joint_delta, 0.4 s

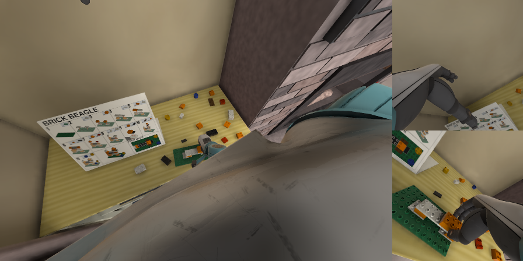R joints -7 34 -49 119 -25 -77 80, 281 -189 775, 1 0 -100, 94 -33 1, 25, tips 14 24 124, 24 64 125, 6 64 124. L joints 107 -5 -56 63 50 -107 54, 540 -30 1323, 0 0 -100, -100 0 0, 96, tips 15 12 123, 21 -106 124, 4 -106 125. Torso joints 380. Base. Camera 98 -33 1417, 40 -25 -88, -53 -85 0

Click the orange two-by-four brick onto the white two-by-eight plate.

R499500500501503498497486t504534487i498484494m499486495 L502499500498500500499500 B500500500
